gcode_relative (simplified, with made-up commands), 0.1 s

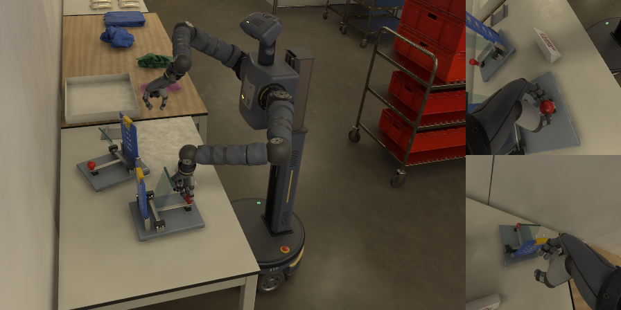R 537 50 1112, 2 0 -100, 91 -42 2, 30, tips 15 24 124, 24 69 125, 6 69 125, -10 40 66, -21 39 60. L 477 364 878, -8 33 -94, -23 91 34, 27, tips 14 -27 124, 23 -70 125, 6 -67 124, -10 -43 56, -22 -42 51. Base. Camera 783 1660 1986, -28 -78 -56, -95 31 5

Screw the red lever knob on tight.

T1 G91 G1 X0.0 Y0.0 Z0.0 A0.0 B0.0 C0.0 S29.8
T2 G91 G1 X-0.5 Y0.4 Z0.1 A0.0 B0.1 C-11.7 S11.8
